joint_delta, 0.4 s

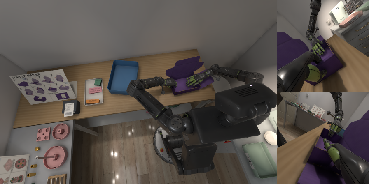R joints 69 41 -106 66 -29 60 84, 439 -164 8, -22 25 -94, -1 96 26, 0, tips 54 105 74, 22 117 119, 4 122 122, -13 118 118, -38 117 92. L joints 87 37 -129 93 0 20 68, 433 57 47, 3 -30 -95, -8 95 -31, 4, tips 15 -43 123, 23 -61 125, 6 -62 125, -10 -43 56, -22 -41 51. Torso joints 461. Base. Camera -61 403 1130, 41 -3 -91, -14 -99 -3

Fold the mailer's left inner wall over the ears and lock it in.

R489489499478504512496501t502499501i500500500m500500500r500500500l500500500 L490489494481498503501496t504474486i498515494m499514493r500500500l501500501
